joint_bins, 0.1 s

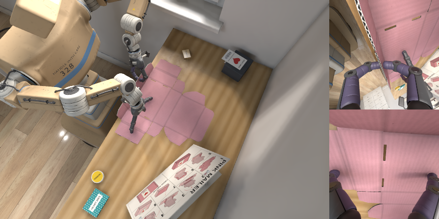R joints 109 -9 -118 63 -67 21 75, 476 -52 -4, 11 1 -99, 1 100 1, 126, tips 0 -101 126, 0 102 128. L joints 114 31 -111 128 -49 -13 -10, 388 99 41, 33 -40 -85, 90 -15 42, 0, tips 0 5 129, 0 -11 130. Torso joints 416. Base. Camera 755 -367 1152, -15 32 -93, 89 45 1

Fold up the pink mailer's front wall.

128 129 129 130 128 127 128 254 128 128 128 128 128 128 128 128 128 129 128 127 129 0 128 128 128 128 128 128 128 128 128 128
